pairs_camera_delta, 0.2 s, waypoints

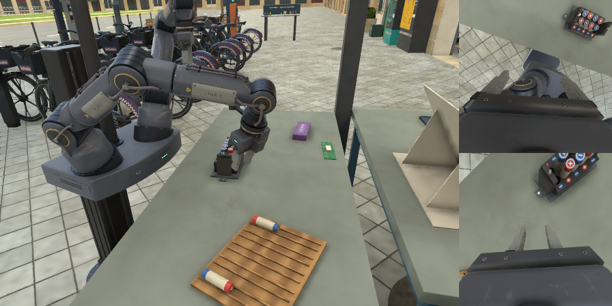R 35 28 859, -19 74 65, 73 -34 60, 41. L -157 -335 1128, 3 89 45, 0 45 -89, 110. Base. Camera 529, -4 -89 -45

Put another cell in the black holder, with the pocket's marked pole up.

R: position x=+11 y=+39 z=-43 rotation rx=-9.6 ry=+0.6 rz=-10.3 | L: position x=+0 y=+0 z=+0 rotation rx=+0.5 ry=+0.0 rz=+0.3 | base forward=+0 left=+0 turn_left=+0.0
